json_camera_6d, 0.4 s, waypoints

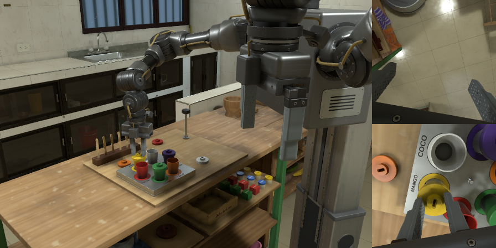R -185 111 1349, 0 94 35, 97 9 -24, 31. L 115 14 498, 0 94 35, 27 33 -90, 110. Base. Camera 677, 0 -94 -35
{"right": {"position": [-0.185, 0.111, 1.349], "rotation": [0.257, -0.340, 0.904, 0.966, 0.087, -0.242], "gripper": 0.031}, "left": {"position": [0.115, 0.014, 0.498], "rotation": [0.962, -0.097, 0.255, 0.273, 0.333, -0.902], "gripper": 0.110}, "base": [0.000, 0.000, 0.000]}

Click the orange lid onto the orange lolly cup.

{"right": {"position": [-0.185, 0.093, 1.360], "rotation": [0.257, -0.335, 0.906, 0.966, 0.085, -0.243], "gripper": 0.034}, "left": {"position": [0.116, 0.015, 0.497], "rotation": [0.962, -0.097, 0.256, 0.273, 0.333, -0.902], "gripper": 0.110}, "base": [0.000, 0.000, 0.001]}
